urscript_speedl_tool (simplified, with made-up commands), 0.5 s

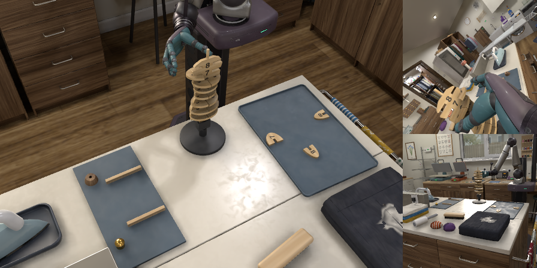R -15 786 967, 56 9 -82, -83 -3 -56, 96, tips 15 -11 123, 21 107 124, 4 108 125, -12 108 122, -28 104 103. Base. Camera 1950, 1 75 66, 100 -1 0

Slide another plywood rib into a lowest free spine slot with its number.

speedl(in_tool([-0.001, -0.001, -0.001, 0.00, 0.00, 0.00]), a=5)
rq_move(0)
set_thumb([0.001, -0.013, -0.003])
set_index([0.001, 0.005, 0.000])
set_middle([0.000, -0.003, 0.003])
set_ring([0.000, 0.000, 0.000])
set_little([0.000, 0.000, 0.000])
set_base([0.000, 0.000, 0.000])
